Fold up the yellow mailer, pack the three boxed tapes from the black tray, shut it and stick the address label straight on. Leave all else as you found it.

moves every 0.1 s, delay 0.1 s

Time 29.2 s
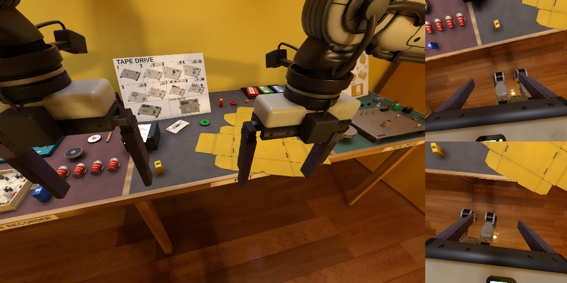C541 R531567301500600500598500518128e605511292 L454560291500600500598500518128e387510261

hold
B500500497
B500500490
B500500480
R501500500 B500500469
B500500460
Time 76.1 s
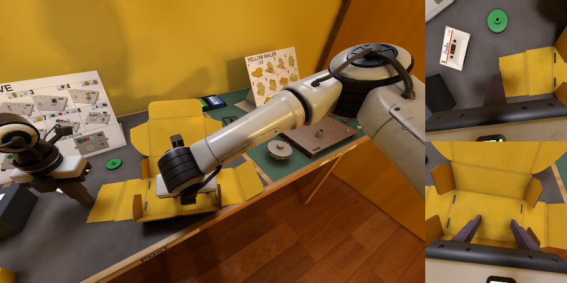C541 R483611320493591542599500515085e554521311 L407611312499600505599500514000e372522246

L508503503
L511501503
L508497502
L506489502500500498500
L509479503501501496500
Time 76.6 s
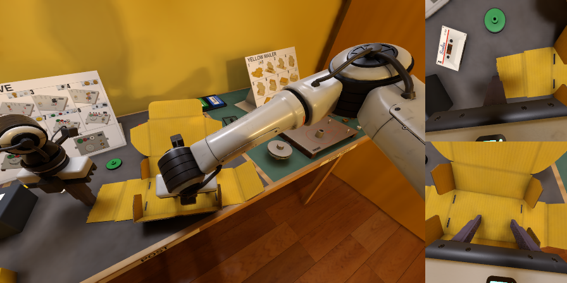C541 R483611320494591542599500515085e554521311 L409611312498600505599501515000e373521248

L514475503501501494500
L520476504501500494500
L527481505501500494500
L532487506500501493500e506492508
L533495506500501494500
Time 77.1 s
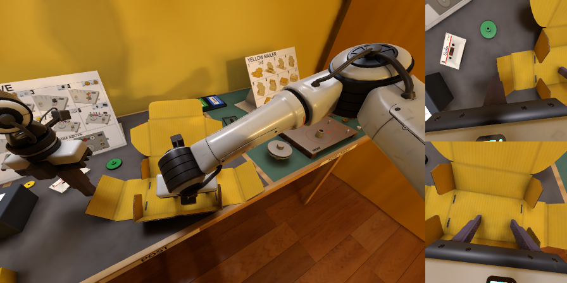C541 R483611320493591542599500515085e554521311 L417598314506600507599493514000e374517248

L528501505
R502516500 L509501502
L478498498
L466487497
L477470499
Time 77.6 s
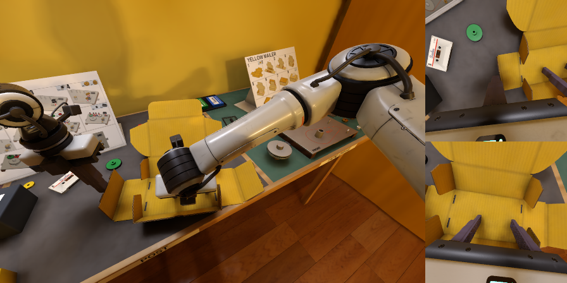C541 R483611320493591542599500515085e554521311 L421597314509599507599490514000e374518248

L499467502498491498512e501488495
L522480504495475493500e507487507
L536491507494464490524e509490512
L540494507494460490500e509491511
L537495506493460490540e509492511
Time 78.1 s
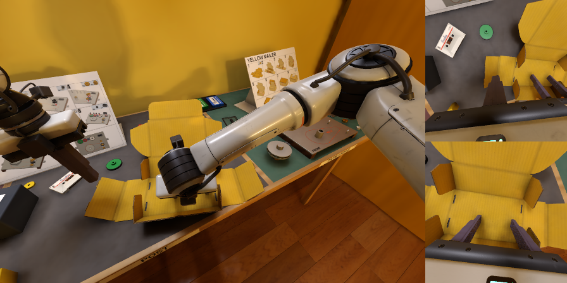C541 R483611320493591542599500515085e554521311 L425585315517598506587482545006e375513246

L532498506491461490526e508494510
L526501506489461491540e508495510
L521503505488461492500e508495509
L519504505487461492540e507495508
L518505505486462492538e506496507
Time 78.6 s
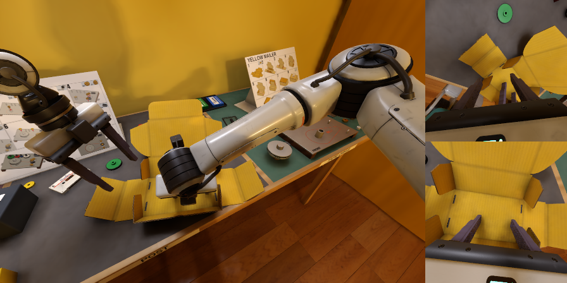C541 R483611320493591542599500515085e554521311 L443583317529596506520488597095e381509253

L513505504489471494500
L506503502495486497500
hold
hold
L499502502
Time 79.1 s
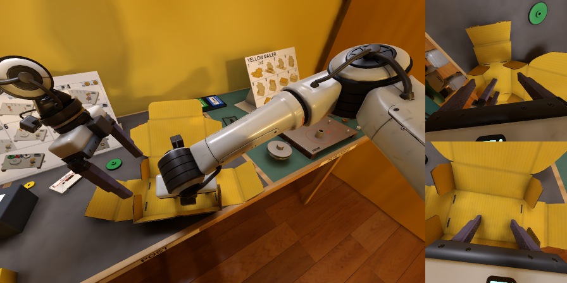C541 R483611320493591542599500515085e554521311 L448584318534594505485500599123e382508254

R503502499497500500473 L499507504500500500487
R504476498495500501500 L500515507501500500500
R508451500494500504460 L501519506
R513440502490499506460 L501519501501500501500
R524450506488498507460 L500516499
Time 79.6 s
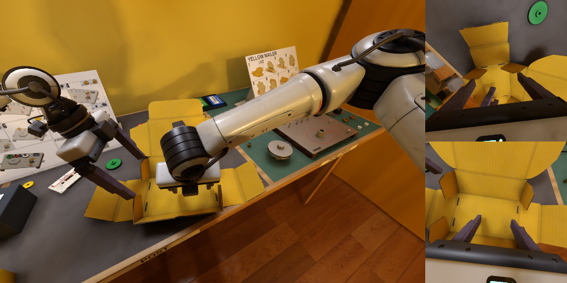C541 R485600319491593536599503515085e561516309 L448590319534594506486499599112e382510256

R537466511488498508460 L500510497
R548484513489498507460 L500511494497500500500
R555497514491498506460 L500512492
R557505513493499506460e561519471 L500514492497500500474
R558508513494499505476e555519467 L501517493
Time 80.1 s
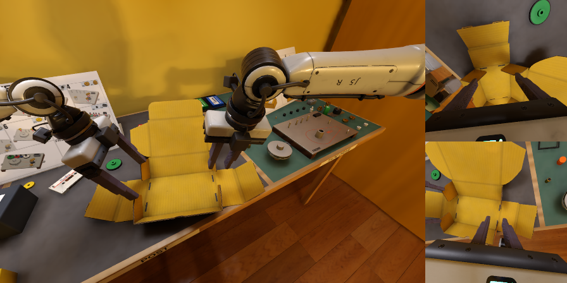C541 R510584326476596515596522517014e603520297 L448592319534594507485498599109e381511255

R557513512495499504500e547520466 L502520494497501501460
R555523511497500503500 L502523495497501501460
R545535509499500503500 L501523497497500501460
R531547507499500504500 L501522499497500502477
R515546504499500504500 L500519499
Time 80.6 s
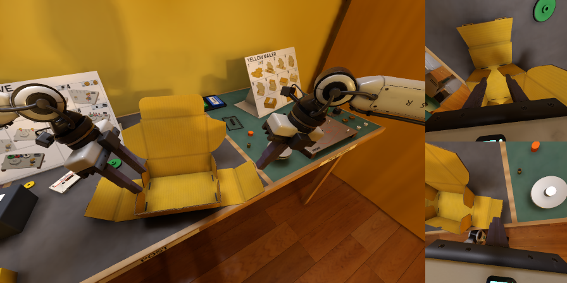C541 R536594331467594509594531516000e621530283 L449594318535593508485497599044e381512256

R501536502499500504500 L499518499497500501500
R487519500499500503500
R475502498
R471489498500500501512e489492514
R473481498500500502500 Le504501506
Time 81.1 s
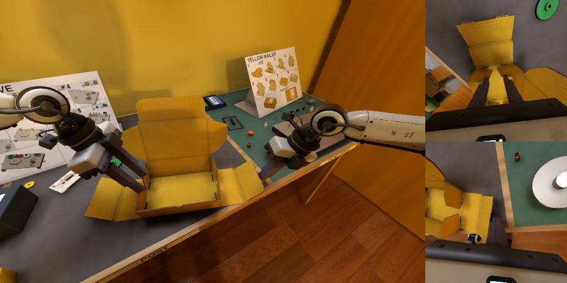C541 R533608330461592507591538516000e620534284 L450595318535593507485498599041e381512257

R476477498499499503539
R478476499499499504500
R475478499499500505529
R471482498499500505500
R467490498499500505512 L497518500498500502493
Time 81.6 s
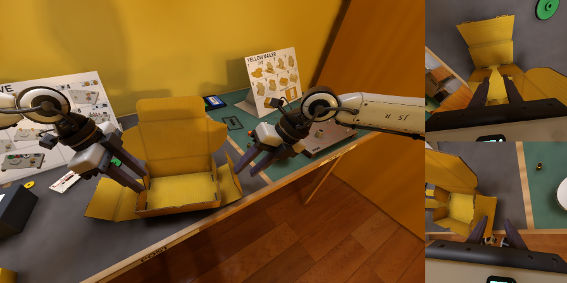C541 R522596329455589507589543516058e617531288 L450595318535593507485498599041e382512257

R465498498499500505500 L497520500
R473502498499499504500 L497522500497500502483
R488502500 L498524500
L498525500497500502474
L498522500498500501500
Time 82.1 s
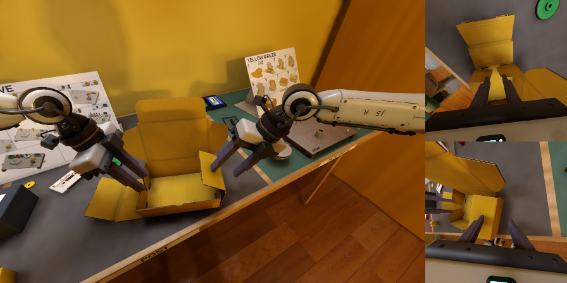C541 R508593327449586505585550517070e611531294 L450596318535593507485498599022e382512258

L497518500
R499502502
hold
hold
R491505500498500505497
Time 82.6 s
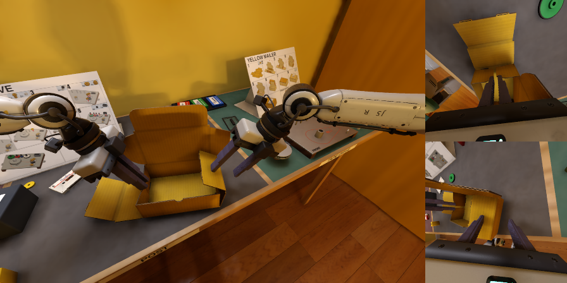C541 R508593327449586505585550517070e611531294 L451598318535593507486498599011e382513258

R483508499498500510491
R481510498501500506500
R483512498504501499485e491496508
R486513498507502492500e484489513
R491513499510503487494
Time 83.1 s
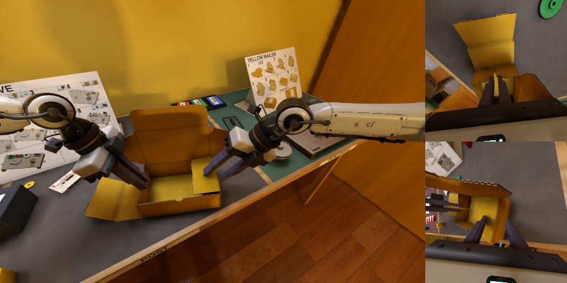C541 R500597325443582508582555517055e609534295 L451598318535593507485498599011e382513258

R494514499512504483500
R498514499513505481492
R501513500514506481500
R502514500514506482490
R507512500514505483466
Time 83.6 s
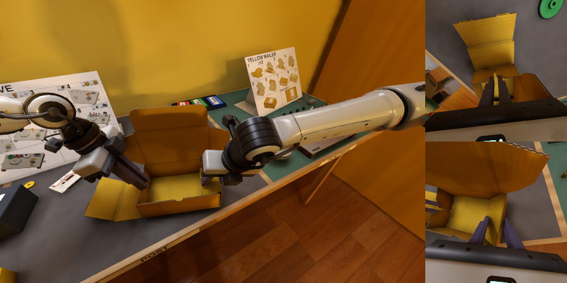C541 R499604324478590538597517518032e586524307 L451598318535593507485498599011e382513258

R510511500512504485500
R505509499506502491500
L497515500
L497504500
R501508499498500500497 L498491499500501502535
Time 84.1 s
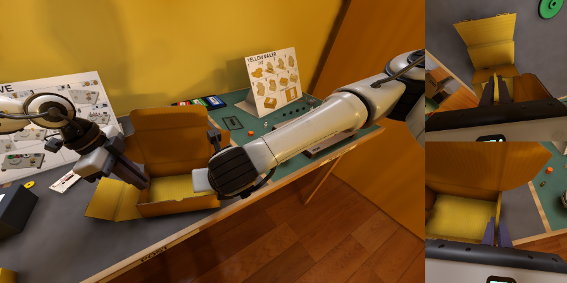C541 R502605324492585551599500515009e575522310 L451598318535593507485499599010e382513258

L502474500509507501500
L507463501518515500504
L512471501523524500500e489495480
L518486502524530501460e492501488
L523495505523533502460
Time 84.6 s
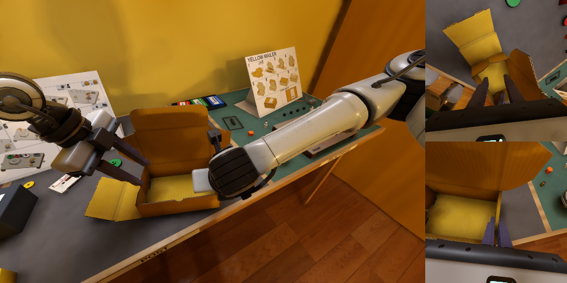C541 R502605324492585551599500515008e575522310 L455584318538590522513471595033e379510250

L527498508522534503477
L533499513521534503500
L537500518520535503500
L538501520520536504500e516511528
L539503519520534503500e518511528
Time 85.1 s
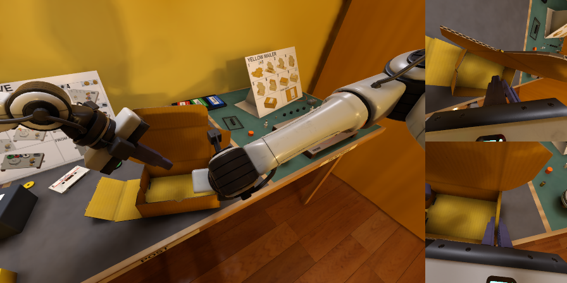C541 R502605324492585551599500515008e575522310 L474583326552581528570441541000e383516259

L542506516516527502500
L544511513511519502500
L546515511506510501500
L542517508
L525511504
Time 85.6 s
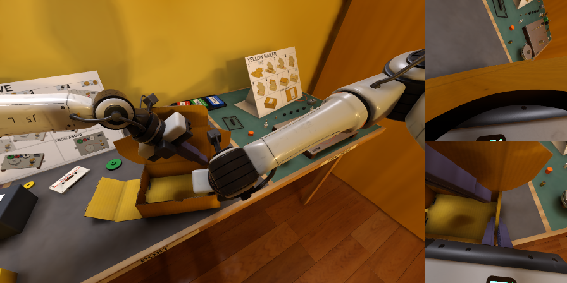C541 R502605324492585551599500515008e575522310 L496588332558578525579439506000e394520273

L508504502
hold
hold
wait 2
L499501500
L499501499
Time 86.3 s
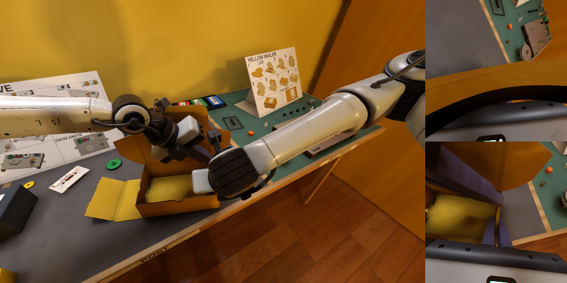C541 R502605324492585551599500515008e575522310 L501590332558578525579439506000e399521277

hold
hold
hold
R500509499 L499505501e501498500
R500510498 L499509501
R500511498 L499510501
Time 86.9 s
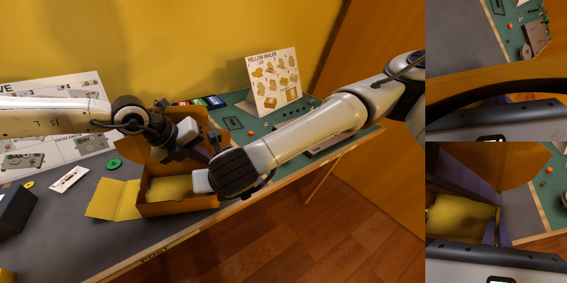C541 R502605324492585551599500515008e575522310 L500591332557578525579439507000e399520277

R499512498 L498511500
L498511500
R499512498497500500500 L498515500
L497519500
L497523500
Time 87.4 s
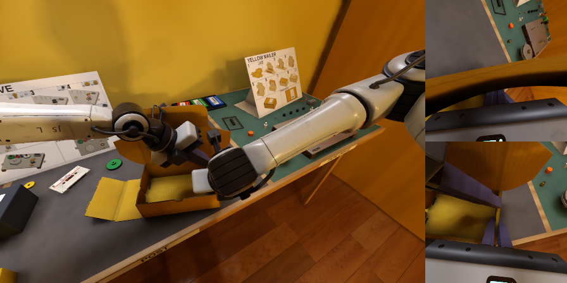C541 R502605324493585551599500515009e575523310 L500593333559576526578437506000e398523277

R499511498497500500505 L497527500499500503500
L497529500
hold
R499508498498500500510 L497528499
R499508498498500500504
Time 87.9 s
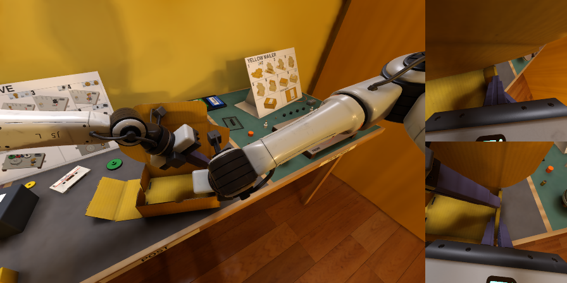C541 R502607324492586550599500515018e575524311 L500594333561574527576435505000e397524277

hold
hold
hold
hold
hold
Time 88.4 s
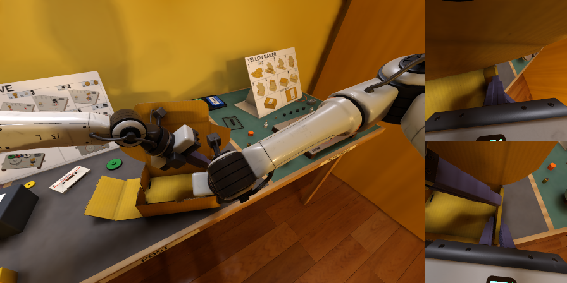C541 R502608323492586550599500515013e575524311 L500595333561574527576435505000e397524277

hold
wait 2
R499500502499500500495 L499514499
L500502499
R500499502 L502490500
R499499501500500500497 L500479499
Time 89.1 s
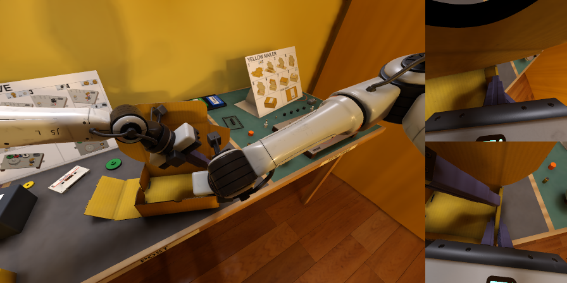C541 R502607323492587549599500515009e575523310 L500593332558577525579439506000e398522276

R500500500 L480473497
L459475493499500501500e470491474
R500504500 L448485486498500504500
R500508500 L445495481497501507500
L444501479496501508500
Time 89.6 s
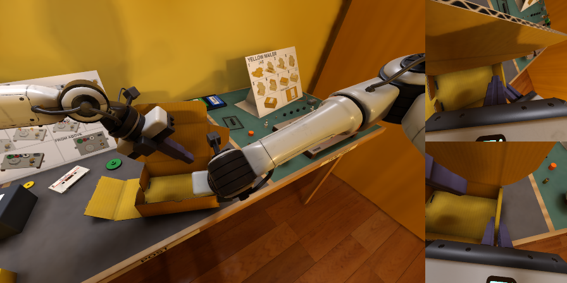C541 R502608324492587549599500515009e575524310 L478583327553581524582444508000e385518263

L443504479496500509500e476499468
L442505481496500510500e480498469
L441505484496500510500e482500470
L440505488497500511500
L440505490497500511500
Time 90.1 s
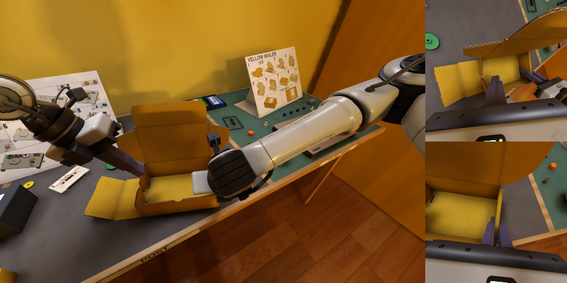C541 R502608324492587549599500515009e575524310 L449584317540590520590457510000e375518249

L439506491498499511500
L440509492498499510500e489506475
L444518493499500505500e489512474
L450528493500500500500e490517475
L463540495500500497500
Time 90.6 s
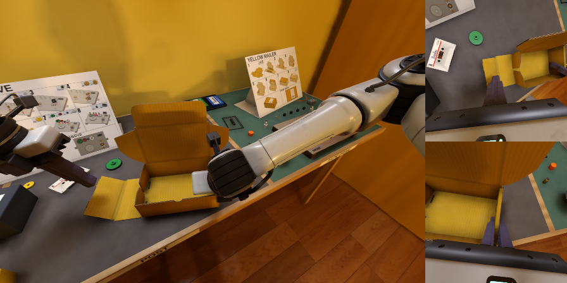C541 R502608324492587549599500515009e575524310 L418590312528594518595470512000e368523234

L480546497500500496500
L495540499500500496500
L505528502501500497500
L517510504501500498500
L526495504500500498512
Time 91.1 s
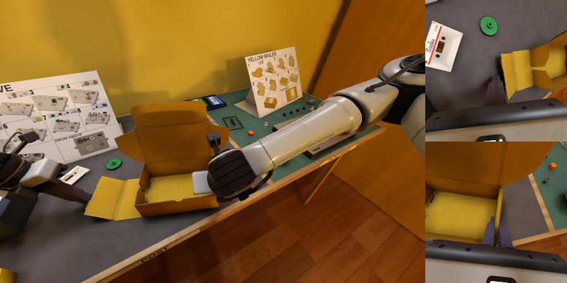C541 R502608324492587550599500515009e575524310 L414609312535592518592463511000e366531230

L527484505500500498500
L524478505500500498539e503490508
L523475504500500497500e503490507
L523475504500501496540e503492507
L526480505501501495540e503493507
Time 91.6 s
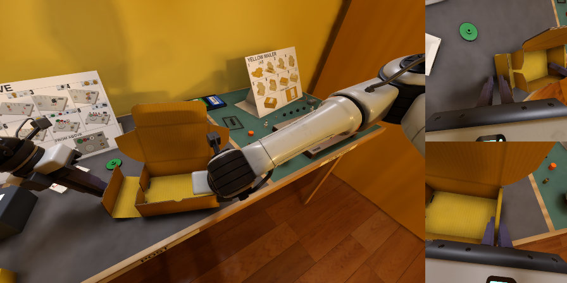C541 R502608324492587550599500515009e575524310 L426598314539590519590459511027e367528234

L530486505501500494532
L532493506500500494500
L531499506500501495500
L519501504
L506501501
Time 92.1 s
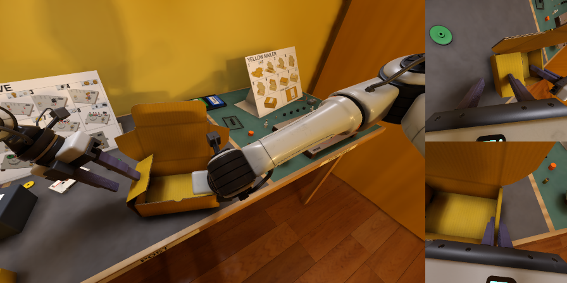C541 R502607324492587550599500515009e575524310 L442593316547586519587451510070e370525241

hold
hold
L508504503501501494497
L516507506502502490491
L517509506503501494500
